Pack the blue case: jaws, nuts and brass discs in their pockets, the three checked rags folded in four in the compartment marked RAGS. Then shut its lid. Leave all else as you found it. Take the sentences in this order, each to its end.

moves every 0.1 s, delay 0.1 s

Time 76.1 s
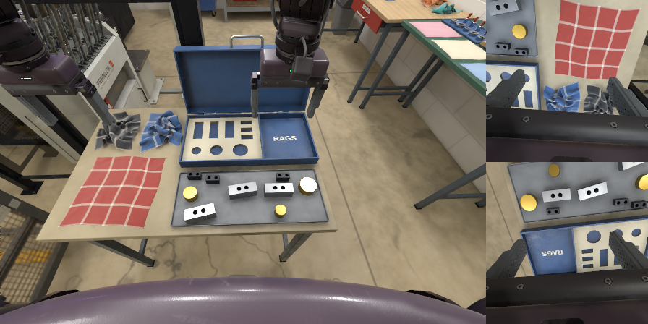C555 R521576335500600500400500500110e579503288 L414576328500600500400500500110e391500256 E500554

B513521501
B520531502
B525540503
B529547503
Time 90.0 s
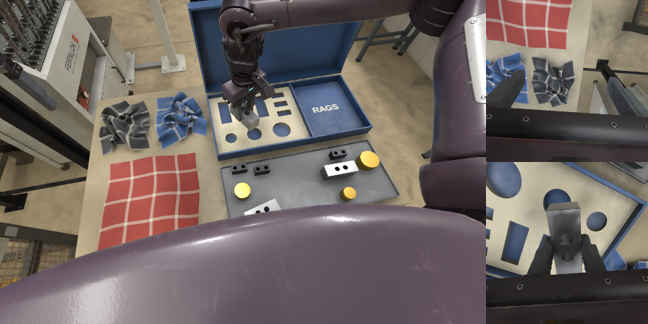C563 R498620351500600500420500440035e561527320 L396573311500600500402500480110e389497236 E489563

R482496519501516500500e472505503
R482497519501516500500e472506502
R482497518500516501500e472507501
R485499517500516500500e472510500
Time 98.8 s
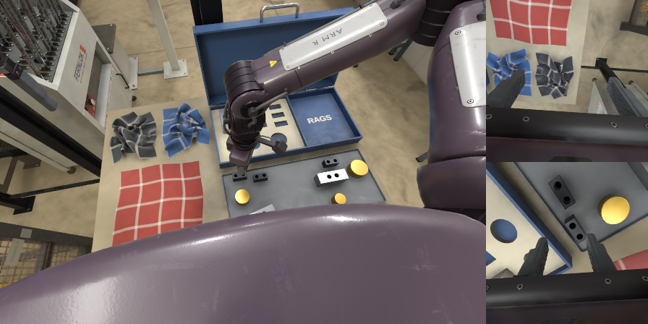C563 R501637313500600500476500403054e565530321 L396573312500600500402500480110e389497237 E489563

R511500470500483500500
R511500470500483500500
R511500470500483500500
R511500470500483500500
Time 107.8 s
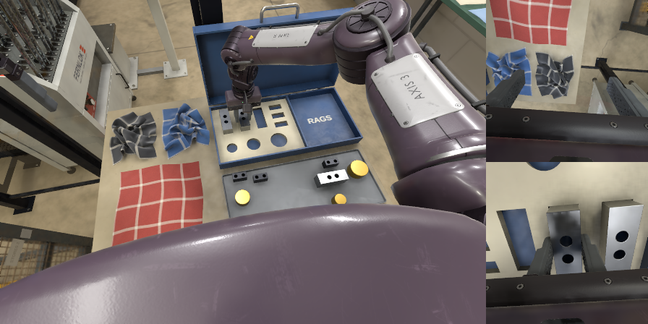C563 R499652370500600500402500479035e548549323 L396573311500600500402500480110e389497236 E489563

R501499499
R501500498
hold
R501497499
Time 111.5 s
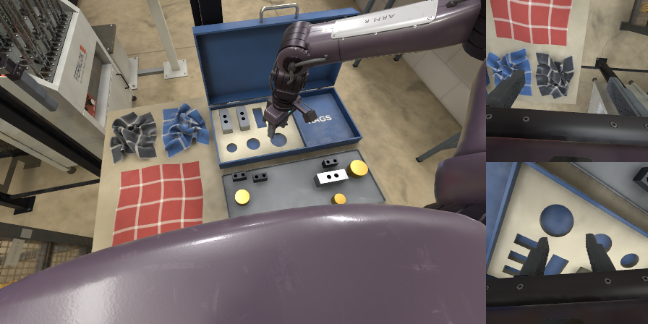C563 R530638345500600501436500423049e587532314 L396573312500600500402500480110e389497236 E489563

R528500477500483500500e529506484
R528500476500483500500e529508482
R529499476500483500500e528510480
R528499477500483500500e526508479
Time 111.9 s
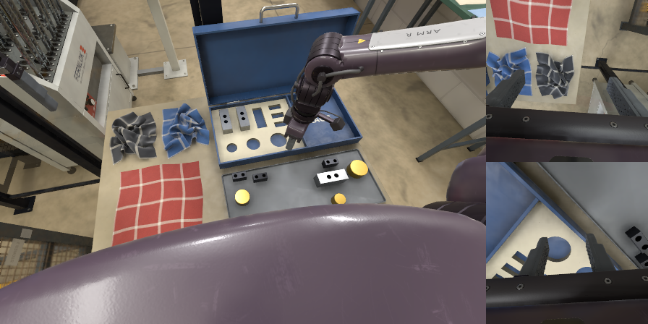C563 R542638335499600501458500409049e602536305 L396573312500600500402500480110e389497237 E489563

R528500477500483500500e526508476
R527500476500483500500e525512474
R528500476500483499500e526513471
R528499477500483499500
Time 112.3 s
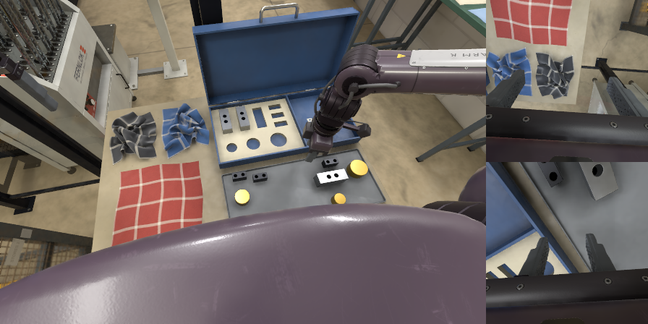C563 R554638325500600501484501401049e614540292 L396573312500600500402500480110e389497237 E489563

R528500477500483500500
R527500477500483500504
R524502479500483500500
R520506482500484499500
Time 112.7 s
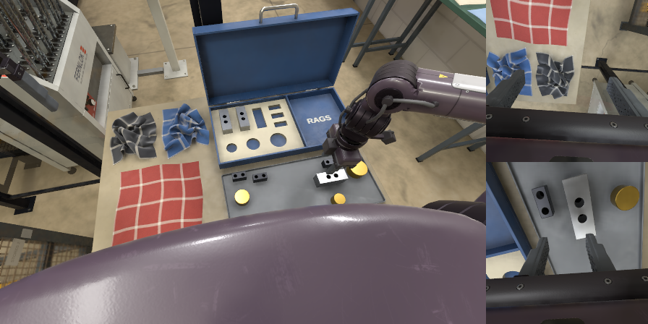C563 R566639315499600501510501401049e623546275 L396573312500600500402500480110e388497237 E489563

R515518487500490499500
R510529492500497500504
R505527496500500500497
R501519498e498503506
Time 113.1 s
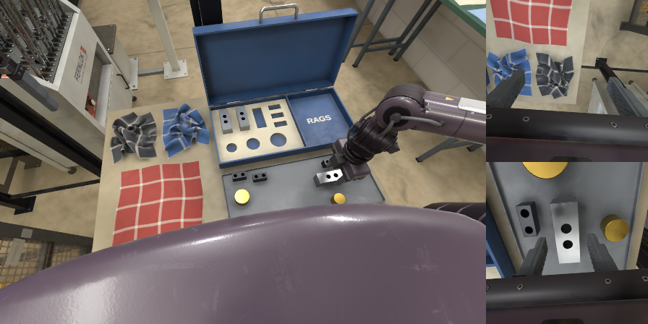C563 R571649312500600500519500402053e625549272 L396574312500600500402500480110e388497237 E489563

R499513499e498503506
R499509499e498502505
R500506499
R500504500
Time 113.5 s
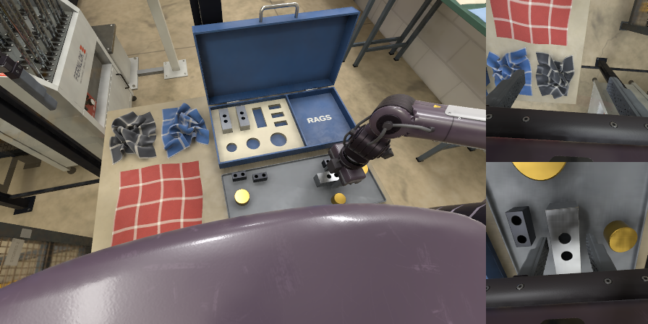C563 R571653312500600500519500402050e624549273 L396573312500600500402500480110e389497237 E489563

R500502499
hold
hold
R500499499500500500460
R500499499500500500460
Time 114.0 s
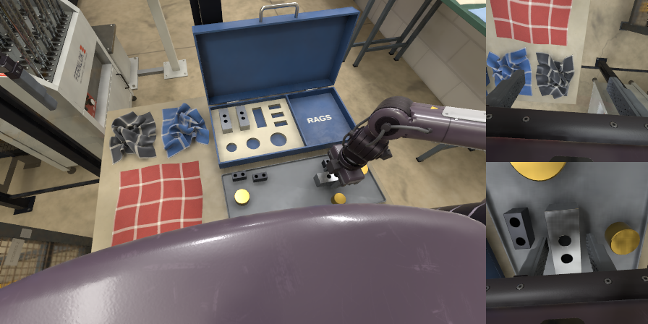C563 R571654312500600500519500402050e624549274 L396573312500600500402500480110e389497237 E489563

R500499500500500500460
R500499499500500500460
R500499499500500500465
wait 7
R499500499
hold
hold
R499495499
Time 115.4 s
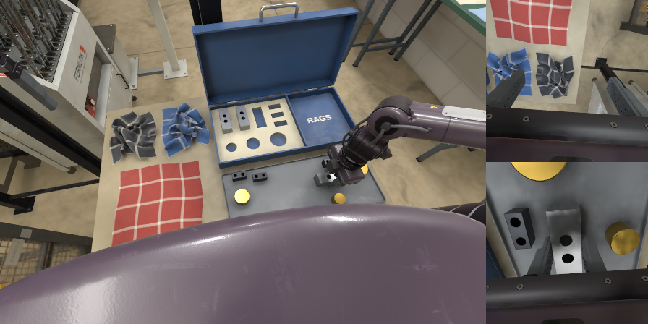C563 R570654312500600500519500402035e624549274 L396573312500600500402500480110e388497237 E489563

R499488499
R499477500
R498468500
R494461504500502500500
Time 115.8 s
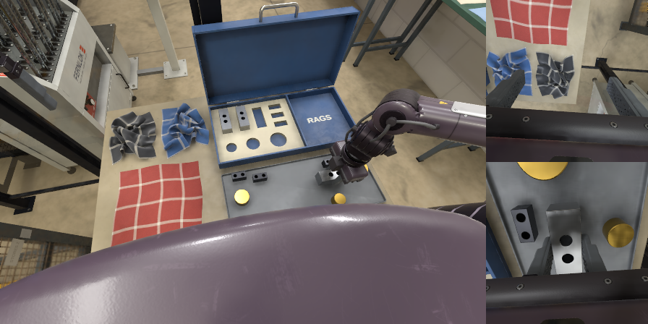C563 R570646311500600500519500402035e625549270 L396573312500600500402500480110e388497237 E489563

R490461510500505500500
R486473515500510500500
R483486518500515499500
R480493521500517499500
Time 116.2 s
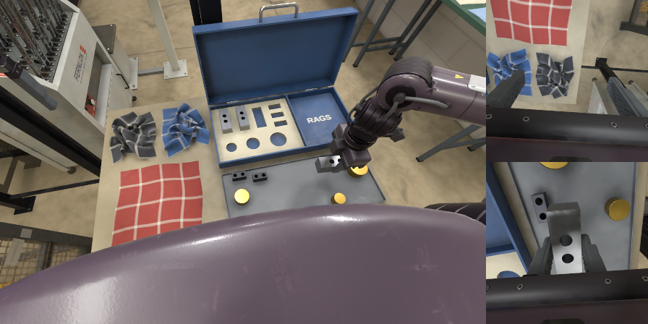C563 R565635318500600500504500400035e622546278 L396573312500600500402500480110e389497237 E489563

R479496522501517500500
R478496522501517501500
R478496523501516500500
R478496523500516500500
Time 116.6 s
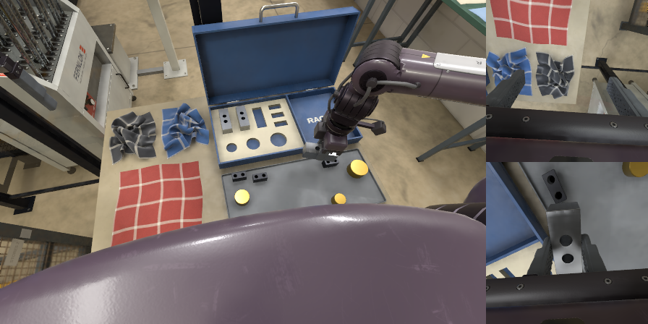C563 R555635328500600500478500402035e615543291 L396573312500600500402500480110e388497236 E489563

R478496523500517500500
R478496524501517500500
R478497523501517500500
R478496523500517500500e474494524
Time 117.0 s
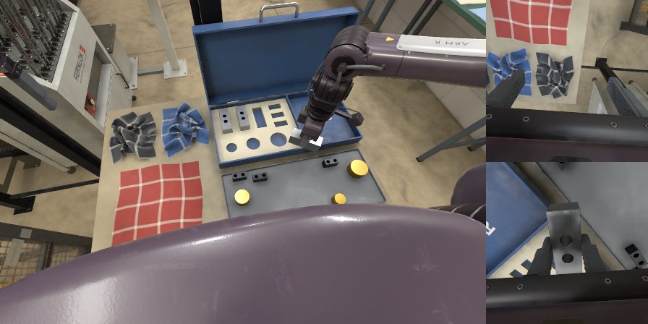C563 R546635339500600500453500412035e605543302 L396573312500600500402500480110e389497236 E489563

R478496522500517500500e472492523
R478496523501517500500e473495520
R479497523501517500500e474500518
R479496523500517501500e472498517
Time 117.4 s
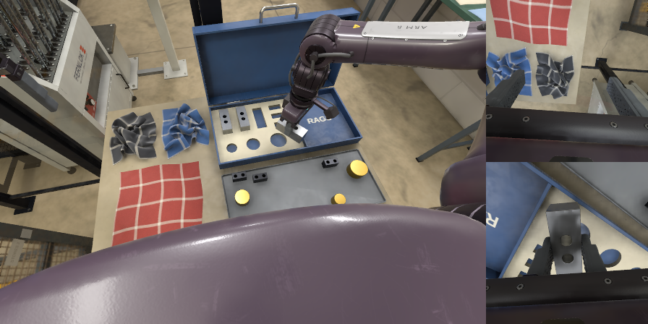C563 R536636350500600500431500427035e594541311 L396573311500600500402500480110e389497236 E489563

R479496522500517501500e470493516
R479496523501517500500e469496515
R478496523501517500500e468500514
R479497522500517500500
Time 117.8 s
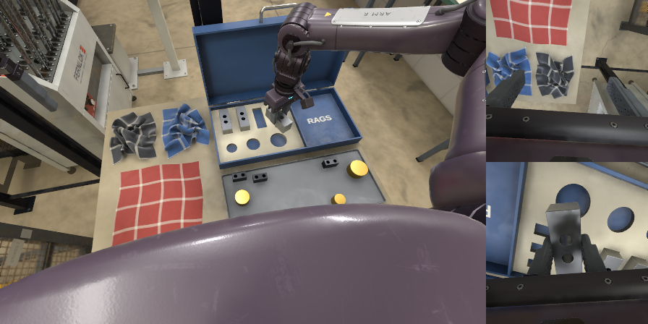C563 R526636360500600500414500448035e581540317 L396573311500600500402500480110e389497236 E489563

R479496522500517500500
R481497520501516500500
R483500518501516500500
R486506515500512500500
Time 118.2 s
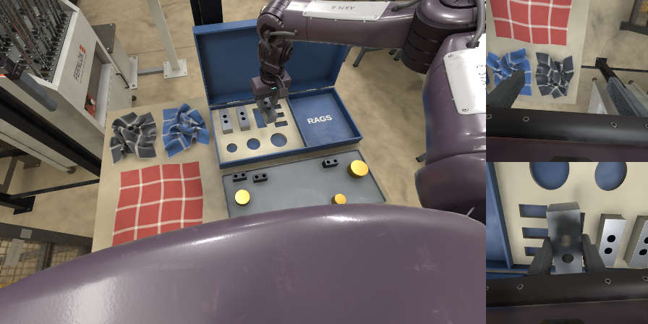C563 R518636370500600500404500472035e569543321 L396573311500600500402500480110e389497236 E489563

R489512512500507500500
R495517506501504500500
R499518501
R501513499
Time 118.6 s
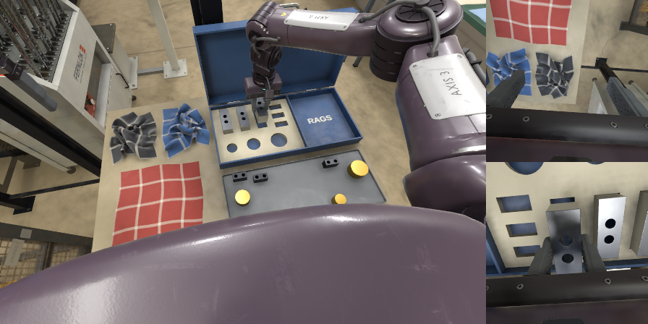C563 R514645374500600500402500479035e562548322 L396573311500600500402500480110e389497235 E489563

R502507498
hold
hold
hold
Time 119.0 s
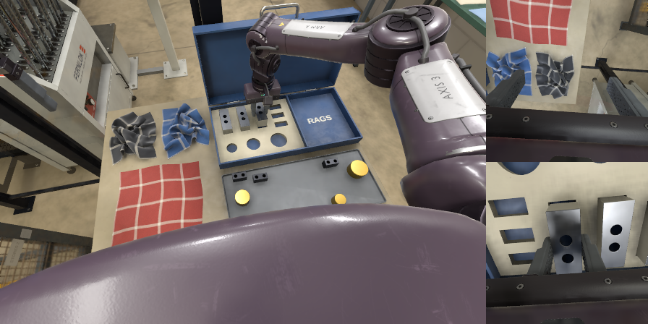C563 R514647374500600500402500479035e561550322 L396573311500600500402500480110e389497236 E489563

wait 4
R502496498
hold
hold
hold
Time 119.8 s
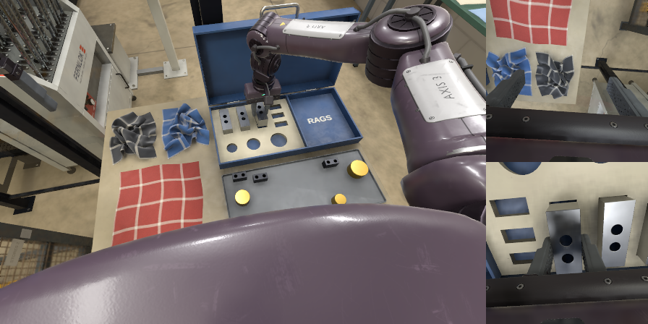C563 R515647374500600500402500479035e562550322 L396573311500600500402500480110e389497236 E489563

hold
R501497498
R501498498
R501499499
R501500499
R501501498
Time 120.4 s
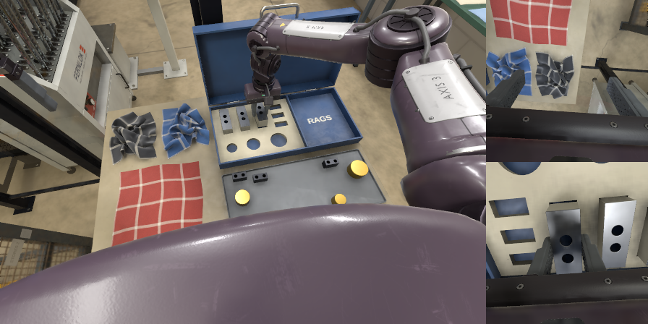C563 R515648374500600500402500479035e561551322 L396573311500600500402500480110e389497236 E489563

R501502498
R501502498
R501502498
R501501499
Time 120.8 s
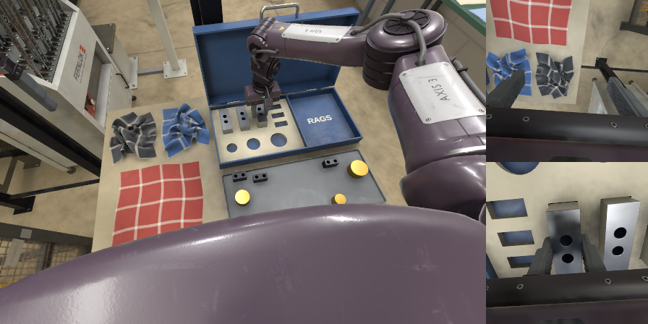C563 R515651374500600500402500479035e561552322 L396573311500600500402500480110e389497236 E489563

R501501499
R500500498
R500500498
R501500498
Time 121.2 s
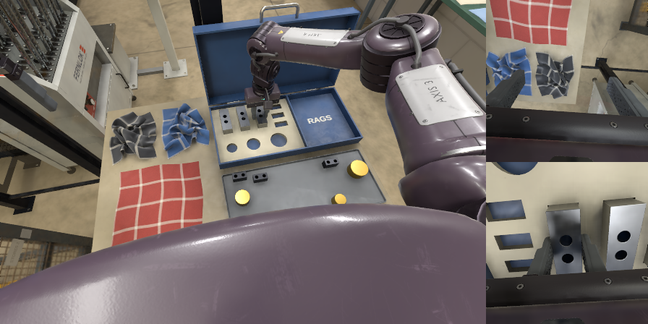C563 R515652374500600500402500479035e560553322 L396573311500600500402500480110e389497236 E489563

hold
R501497499
hold
hold
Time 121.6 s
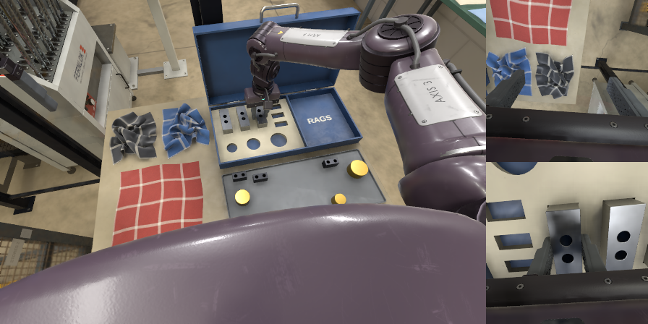C563 R515652374500600500402500479035e561553322 L396573311500600500402500480110e389497236 E489563

hold
hold
hold
R501499498500500500514
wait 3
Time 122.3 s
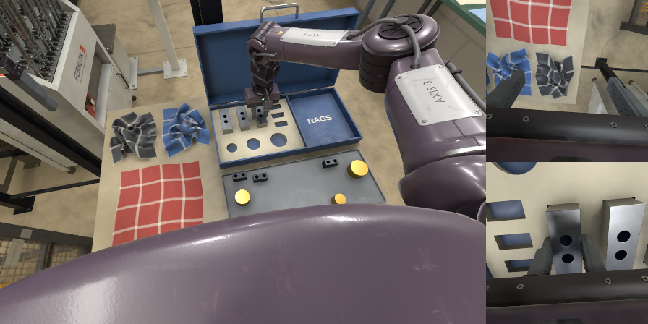C563 R515652374500600500402500479041e560553323 L396573311500600500402500480110e389497236 E489563

hold
hold
R501500499
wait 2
R501495499
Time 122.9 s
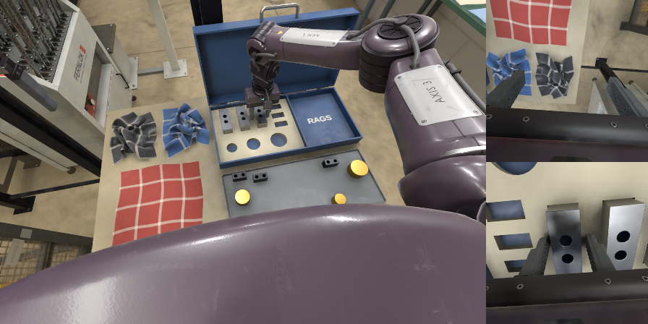C563 R515652374500600500402500479049e560553323 L396573311500600500402500480110e389497236 E489563

R501489498
R502480498
R505475496500500500505
R516477487
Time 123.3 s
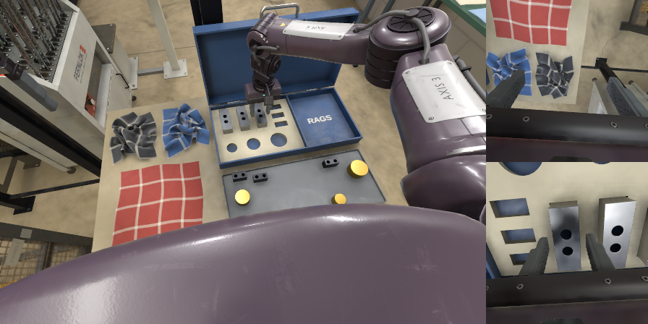C563 R516645373500600500402500479049e563549323 L396573311500600500402500480110e389497236 E489563

R527483477499500501504
R535491472
R539497470500501500505e542495485
R539499469e542495483
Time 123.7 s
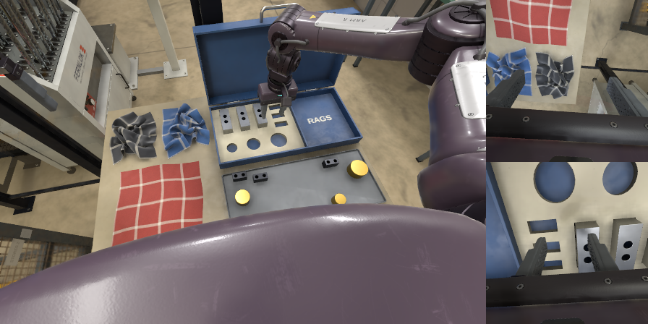C563 R529641362500600500402500480053e583546317 L396573311500600500402500480110e389497236 E489563

R538499469500500500503
R537500469499500500500
R537500469
R538500469
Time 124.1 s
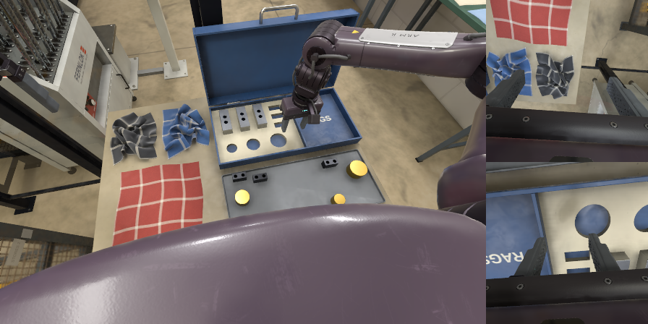C563 R546641349500600500402500480056e601546307 L396574312500600500402500480110e388497237 E489563

R538500468500501500504
R538500468
R538500469
R537501469
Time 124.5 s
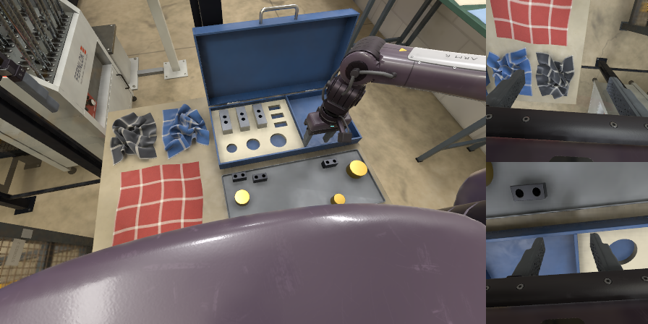C563 R562641336500600500402500481060e616547291 L396574312500600500402500480110e388497237 E489563

R535504471499501500500
R524515479
R513526489500500500505
R505525496
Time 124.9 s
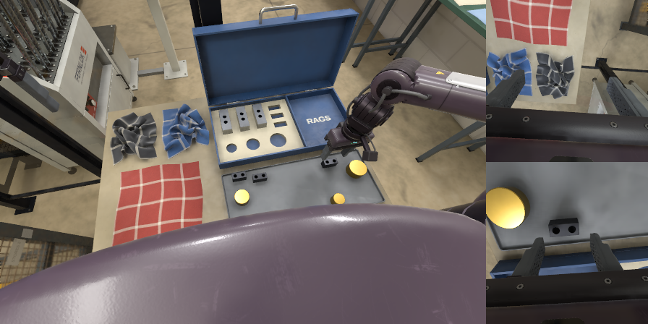C563 R573648327499600500402499481060e622549280 L396574312500600500402500480110e388497237 E489563

R501518499
R499512499
R499509498500500500497
R500506499
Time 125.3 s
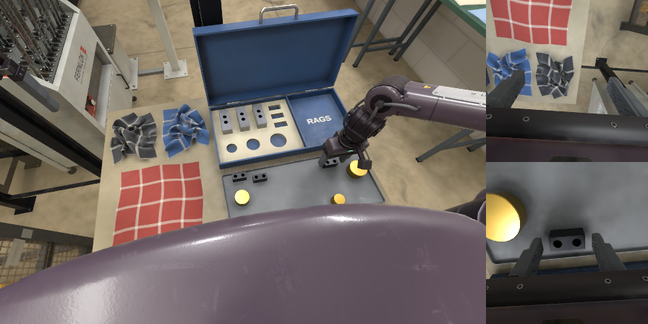C563 R574655326499600499402499481065e621551281 L396574312500600500402500480110e388497237 E489563

R500503499
R500501499
hold
hold
R500499499500500500460
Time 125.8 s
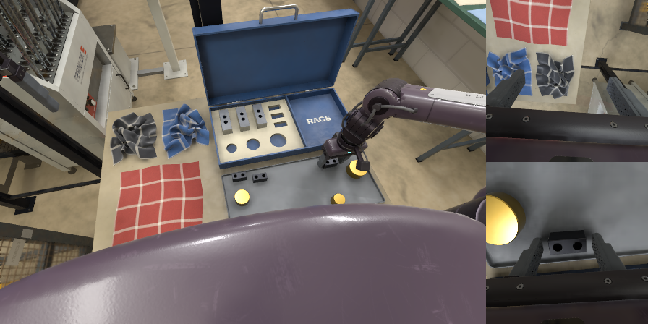C563 R574656327499600499402499481065e621551281 L396574312500600500402500480110e388497237 E489563

R500499499500500500460
R500499499501500500460
R500499499501500500460
R500499499500500500490
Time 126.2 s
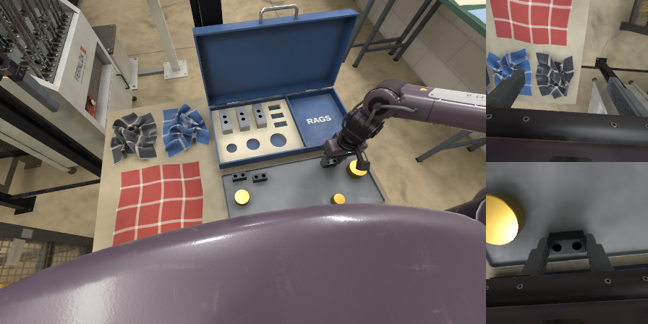C563 R574656327499600500402499481046e621551281 L396574312500600500402500480110e388497237 E489563

R500499499500500500490
R499499499500500500490
hold
hold
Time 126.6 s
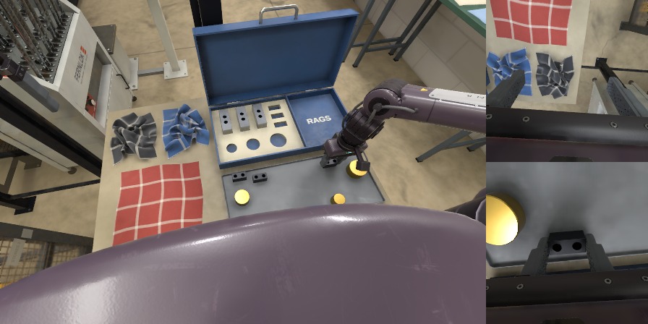C563 R574656327499600500402499481046e621551281 L396574312500600500402500480110e388497237 E489563

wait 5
R499500500
hold
hold
hold
R500495499
R500490499
